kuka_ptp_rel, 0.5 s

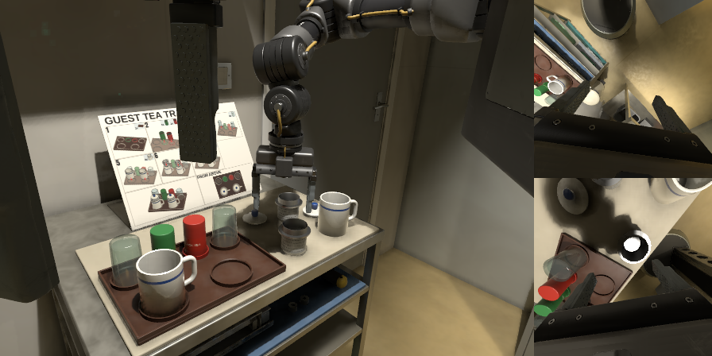R joints 91 43 -115 124 -69 -13 70, 406 -282 131, 1 0 -100, -99 -15 -1, 98. L joints 138 37 -116 138 -65 28 -171, 372 240 388, 0 0 -100, 0 100 0, 110. Torso joints 873. Base. Camera 286 361 442, 22 -91 -36, -97 -24 2

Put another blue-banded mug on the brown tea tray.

R: PTP_REL {A1 0.94, A2 16.51, A3 -3.77, A4 7.40, A5 0.47, A6 -4.13, A7 25.86}
L: PTP_REL {A1 0.22, A2 0.03, A3 0.07, A4 -0.15, A5 -0.09, A6 0.34, A7 -0.14}
SET_torso({t1 -1.8})
